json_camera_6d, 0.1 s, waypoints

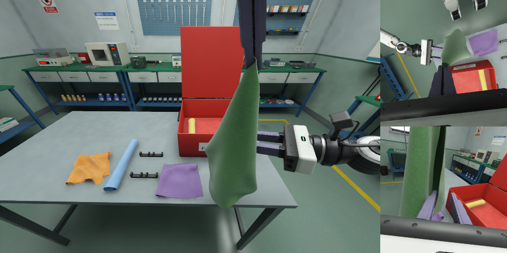R 136 37 382, -85 -8 52, 48 -52 71, 37. L 119 -120 240, 30 77 55, -94 14 32, 2. Base. Head 0 36. Camera 1318, 0 -81 -59
{"right": {"position": [0.136, 0.037, 0.382], "rotation": [-0.215, -0.851, -0.480, 0.479, -0.520, 0.707], "gripper": 0.037}, "left": {"position": [0.119, -0.120, 0.240], "rotation": [-0.167, 0.616, -0.769, -0.938, 0.141, 0.317], "gripper": 0.002}, "base": [0.000, 0.000, 0.000], "head": [0.001, 0.630]}

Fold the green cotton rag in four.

{"right": {"position": [0.141, 0.056, 0.392], "rotation": [-0.181, -0.857, -0.483, 0.526, -0.499, 0.688], "gripper": 0.037}, "left": {"position": [0.119, -0.120, 0.240], "rotation": [-0.157, 0.617, -0.771, -0.939, 0.149, 0.310], "gripper": 0.000}, "base": [0.000, 0.000, 0.000], "head": [0.001, 0.632]}
